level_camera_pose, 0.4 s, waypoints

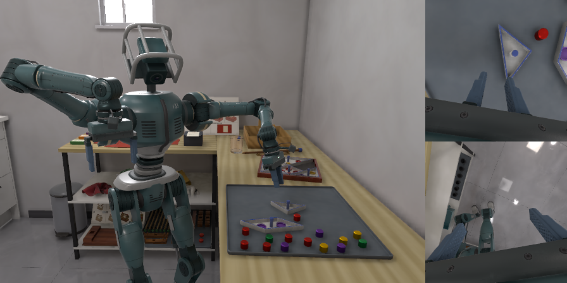R -280 291 827, 0 100 0, -81 0 -59, 110. L 276 490 1162, 24 95 -18, -59 0 -81, 32. Base. Camera 583, 0 26 96, 100 -1 0
R430573457500600500419500441110 L569622540524595482441500419032 B500500500

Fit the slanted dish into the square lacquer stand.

L557623504526594480440500420032
